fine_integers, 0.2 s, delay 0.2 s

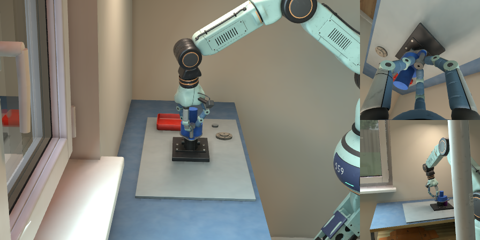R 519 -181 125, -16 -21 -96, 98 -15 -13, 23, tips 0 -21 147, 17 9 146, -16 9 146. Base. Camera 1174 1483 781, -33 -88 -34, -94 34 3
51887,-18071,12520,23091,20115,-4043,2338,0,-2055,14680,1729,922,14616,-1642,941,14634,0,0,0

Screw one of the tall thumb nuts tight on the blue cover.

51726,-17986,12514,11512,27293,-3159,420,0,-1510,14687,1324,783,14656,-1218,693,14675,-7,8,-3
